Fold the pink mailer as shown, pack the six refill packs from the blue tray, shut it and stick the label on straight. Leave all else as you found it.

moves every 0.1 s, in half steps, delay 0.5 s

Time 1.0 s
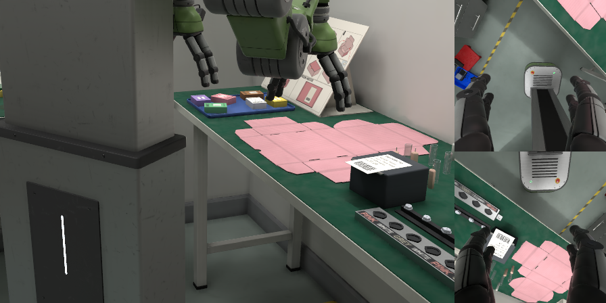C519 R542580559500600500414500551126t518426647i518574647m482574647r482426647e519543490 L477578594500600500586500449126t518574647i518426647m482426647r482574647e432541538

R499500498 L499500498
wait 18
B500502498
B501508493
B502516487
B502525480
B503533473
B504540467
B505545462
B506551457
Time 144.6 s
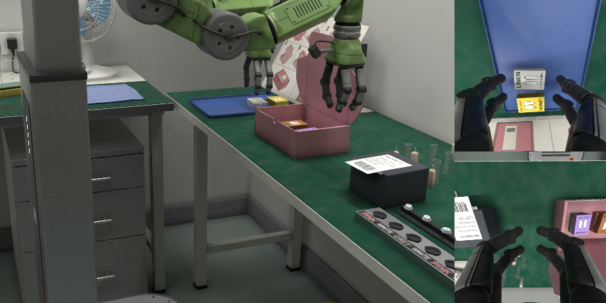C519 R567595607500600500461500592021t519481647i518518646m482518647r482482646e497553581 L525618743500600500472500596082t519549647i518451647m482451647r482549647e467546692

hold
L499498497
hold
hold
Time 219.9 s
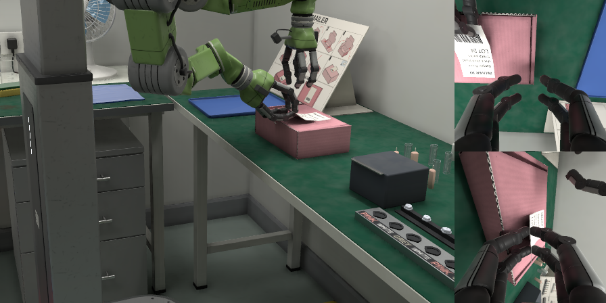C519 R541610647576557530553418521000t519493644i518507645m482507645r482495644e468566556 L551600684500600500459500591032t519524647i518476647m482476647r482524647e476539667

Ri499496498m499493497 L490556475
Ri499496498m499494497 L495538492
Ri499496499r499507497 L497528501
Rt500502499i499497499m499495498r499506497 L496530502
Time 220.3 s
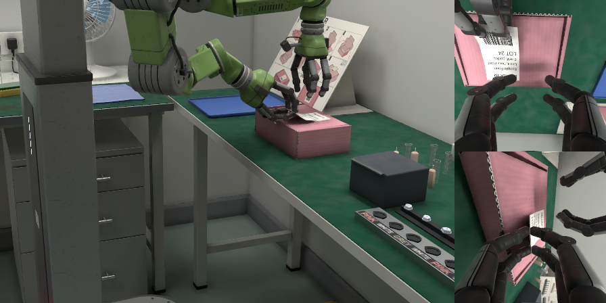C519 R541610647576557530553418521000t519493644i518507645m482508645r482495644e468566556 L558604667501600501459499591047t519531647i518469647m482468647r482532647e480540661

R502496501501498505500t500501500i500499500m500498500r500502499 L493530503i500498501
R506492501503496511500t500499500i500500499m500501500r500500499 Li500497502
R510490504503498511500t500499500i500501500m500501500r500499500
R509490505499500509500t500501500i500499500m500500499r500501500 Li500497503m500499501r500499501
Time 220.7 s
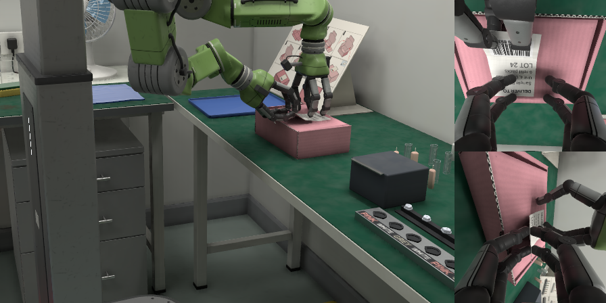C519 R541610647576557530553418521000t519494644i518507645m482507645r482495645e468566556 L557613662502600501459500591046t519531647i518470646m482469646r482532647e479543660

R507490504498500508500t500500499i500501500m500501500r500500499 Li500496503
Rt500497499i500504500m500504500r500497499
R500496500498500503500t500491500i500509500m500508501r500490500 Li500495503m500498501
R496496500t500489501i500510501m500508501r500488501 Lt500501500
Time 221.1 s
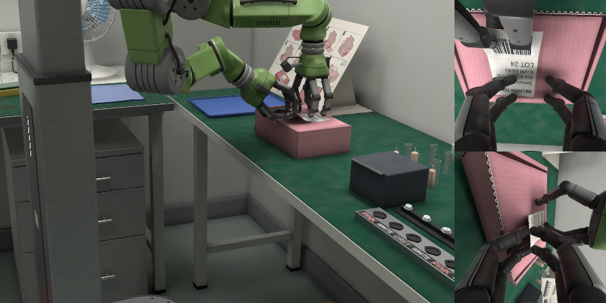C519 R541610647573560532556420521000t519492645i518507645m482508645r482494645e468566556 L557613662503600500459501591045t519531646i518470645m482469646r482532646e479544660

R492496498t499491501m500506501r500489501 Li500494503m500498501
R492498498t499494501m500504501r500492501 Li500494504r500499502
R489498495i500502501
R487498494t500502499i500497499m500497499r500504498 Li500493504m500498501
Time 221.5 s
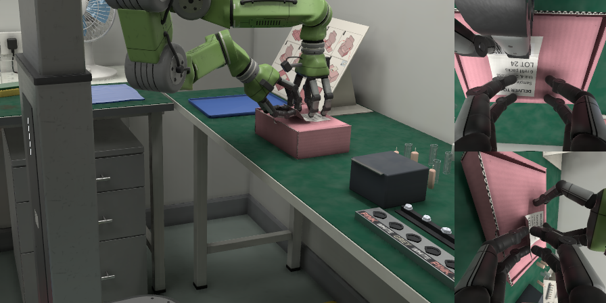C519 R542609648570564532560423522004t519489645i518509645m482510645r482491645e468565558 L557613662503600500459501591045t519531646i518470645m482469646r482532646e479544660

R485498493t501508497i500492497m500491497r500511496 Lm500498501
R484498492t501511497i500488496m500488496r500515495 Lt500499500i500492503
R484498492i500491497r500511496
R482496491i500496499m500495499r500507497 Li500491503
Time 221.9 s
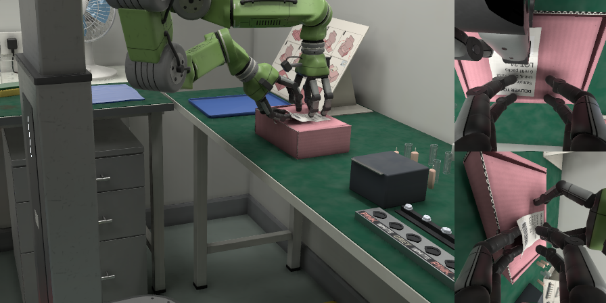C519 R542608647570564531560423522025t518477647i518517646m482517646r482478647e468565557 L557613662503600500459501591046t519532646i518470646m482469646r482532646e479543660

R482494491t500502500i500500501m500499501r500503499
R482494491i500502502m500502502r500501500
R482496491t500500501i500502502r500499500 Li500493502m500501500r500501501
R481498489t500494502i500511503m500511503r500492501
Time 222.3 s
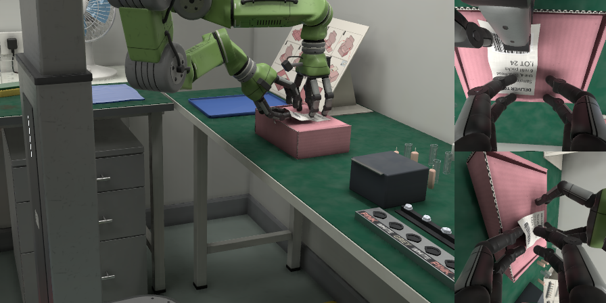C519 R540608647570564531560423522009t518485646i518509643m482509644r482487646e468565556 L558613662503600500459501591046t519532646i518470646m482468647r482531647e479543660

R482496491t500494501m500511502r500492501 Lm500501499
R487498494 Li500494502r500502501
hold
hold
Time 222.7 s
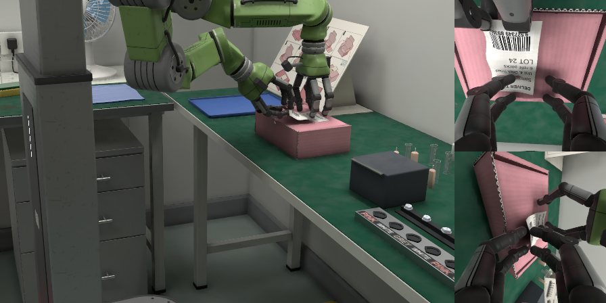C519 R538608646570564532560423522005t518488645i518508644m482508644r482489646e467564553 L558613662504600500460501591048t519531646i518467647m482467647r482531647e479543660

hold
Lr500502501
Li500495502
Lr500503501
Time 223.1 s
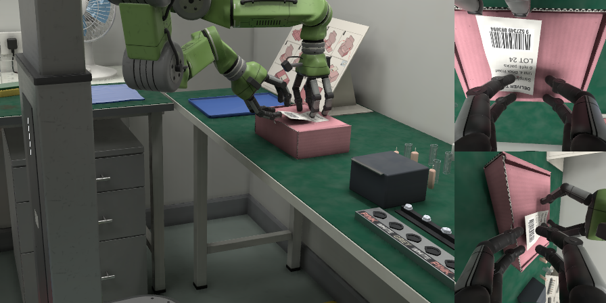C519 R534607644570564531560423522020t518482647i518518647m482518646r482482647e467564551 L558613662504600500459501591048t519531646i518467647m482468647r482531647e479544660

hold
R503502502
hold
Li500495502r500503502
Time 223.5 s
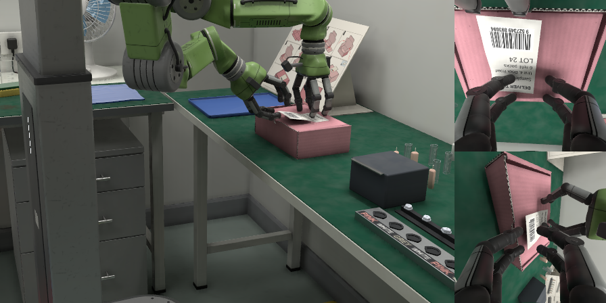C519 R534607644570564531560423522021t518482646i518518647m482519647r482482647e467564551 L558613662504600500459501591048t519531646i518467647m482468646r482531646e479544660

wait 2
R473512483499496495500 L489512495t500495500i500504501m500505500r500496501
R447528468496494491500 L491494488i500505500r500495500
R460554473497494493500 L502492466t500495500i500506500m500505500r500494500
R486574489499498497500 L516492451t500495500i500506499m500505500r500494499
R498564499 L513500463i500506500m500505500r500495500
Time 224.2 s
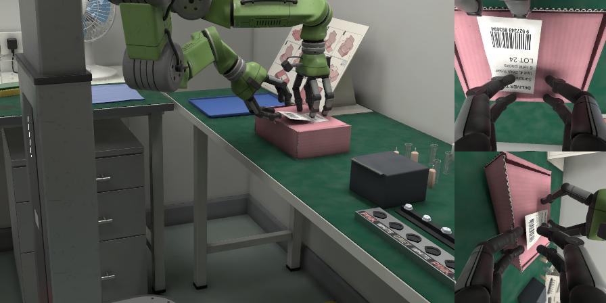C519 R534607644570564531560423522021t518482646i518518647m482519647r482482647e467564551 L558613662504600500459501591048t519531646i518467647m482468646r482531646e479544660

R502540504 L506506487t500499500i500503499m500502500r500497499
R509524505 L498510499t500495499i500508498m500508498r500492498
R510520506 L495512501t500499500i500502500m500502500r500498500
R507510504 L483510497t500495499i500507499m500507499r500494499
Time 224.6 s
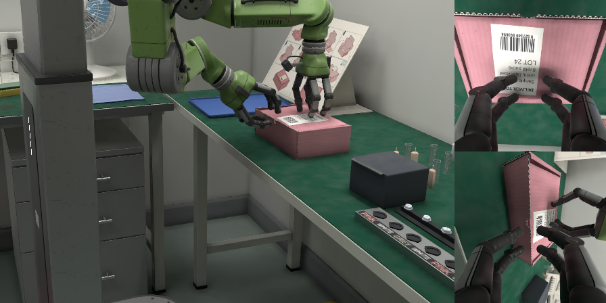C519 R528615640572562532556421525021t518482646i518519647m482519647r482482647e469564545 L558612657502600501459500591038t519526646i518472647m482473646r482526647e481542657

L471508489t500501501i500498501m500498501r500503501
L466508486t500502501i500497501r500505501
L464508485t500504502i500495502m500495502r500506502
L463508487t500504501i500495501r500505501
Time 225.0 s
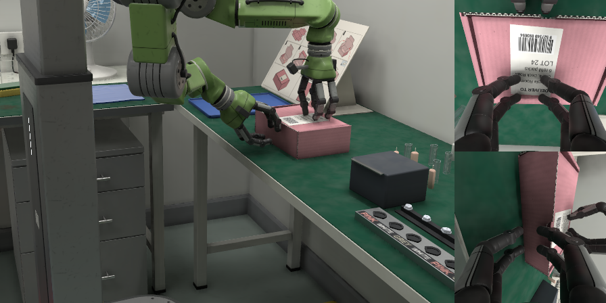C519 R529624640572562532556421525021t518482646i518519647m482519647r482482647e468566548 L560613654502600501459500591027t519522646i518479646m482478646r482520645e482542657

L463508487i500496501m500497501r500504501
L463510487r500503501
L463510487
L463508487m500498501r500501501
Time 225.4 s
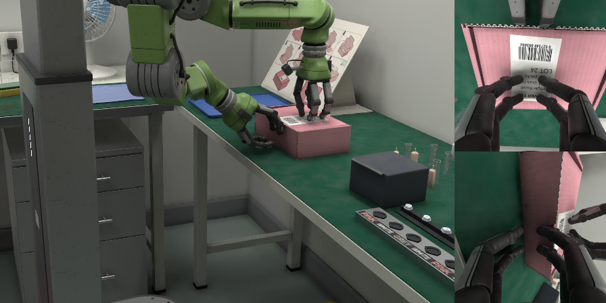C519 R530625641572562532556421525021t518482646i518518647m482519646r482482647e468566548 L555614652503600501459500591025t518521646i518480646m482479646r482521646e476544656

L466508486
L476508490m500499501
Lt500499500i500500501r500500501
hold
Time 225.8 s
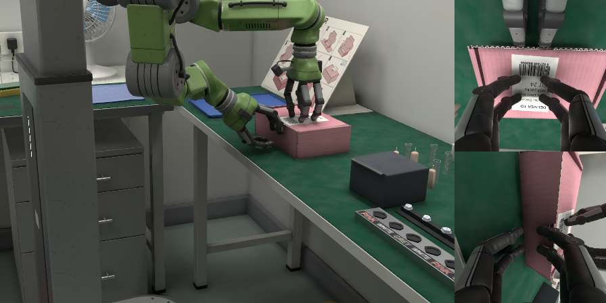C519 R530625641572562532556421525021t518482646i518518647m482518646r482482647e468566548 L549614649503600501459500591031t518524647i518476647m482477647r482524647e470546655

L495508501
Li500501500
Lm500499500r500499500
R497500501 Lm500500499
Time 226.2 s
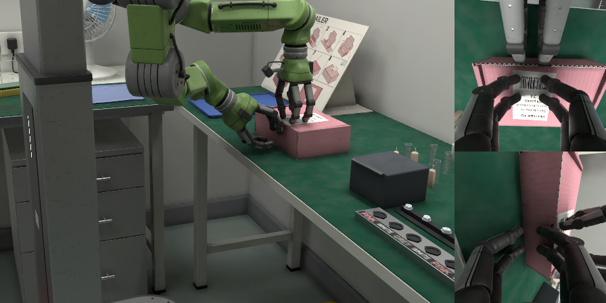C519 R530625641572562532556421525021t518482646i518518647m482519646r482482647e468566548 L544614647503600501459500591032t518524647i518476647m482477647r482524647e466546655

hold
Li500502499
R498500499 Lm500501500r500499500
hold
Lr500499500
R494484491 L495486501
R483460473 L491450506
R486444458499500502500t500494500i500506500m500506500r500494500 L487426525t500505500i500494500m500494500r500505500e488486509
R501442452497500505500t500489500i500511500m500511500r500489500e493482473 L474436550t500511500i500488500m500489500r500512500e476488516
R518442452496500507500t500484500i500516500m500516500r500484500 L466454571t500516500i500484500m500484500r500517500
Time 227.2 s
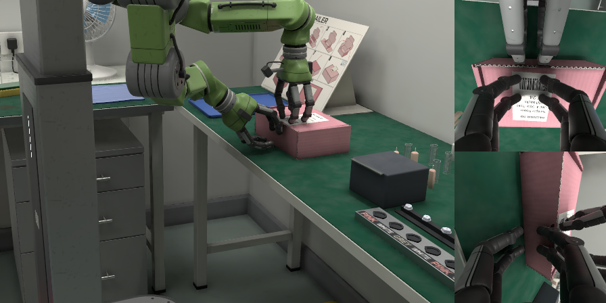C519 R529625641572562532556421525021t518482646i518519647m482519646r482482647e468566548 L544614647503600501459500591029t518523647i518478646m482477646r482523647e466546655

R528444451496500510500t500483500i500518500m500518500r500482500e448484478 L462466582t500517500i500482500m500482500r500518500
R534446453495500511500t500482500i500519500m500519500r500481500e444492496 L461470586t500518500i500481500m500481500r500519500
R538446457493500512500t500487500i500514500m500514500r500486500 L459472585t500518500i500481500m500481500r500519500e471508520
R542448462491502515500t500501500i500501500m500501500r500499500 L461470584t500518500i500481500m500481500r500519500e477514519
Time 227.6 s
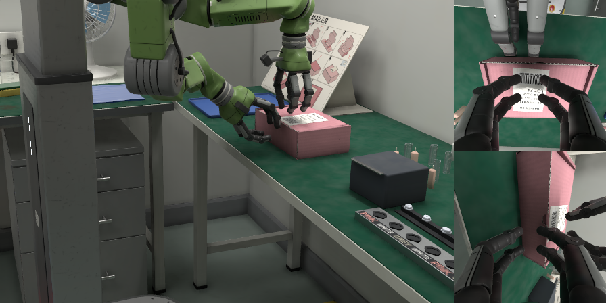C519 R528616634571563532557422526027t518478647i518521647m482521646r482479647e466562540 L542604650502600501459500591034t518525647i518475646m482475647r482524647e463544657

R547448473490502520500t500499500i500502500m500502500r500498500e483496532 L461470584t500517500i500482500m500482500r500518500e482510517
R549452481488500523500t500494500i500506500m500506500r500494500e514528584 L459470585t500518499i500482499m500482499r500518499e492500509
R551454486486500527500t500486500i500513500m500513500r500487500 L459474585t500510500i500487499m500487499r500513499
R538464491489500522500t500483500i500517500m500517500r500483500 L469478566t500506500i500492500
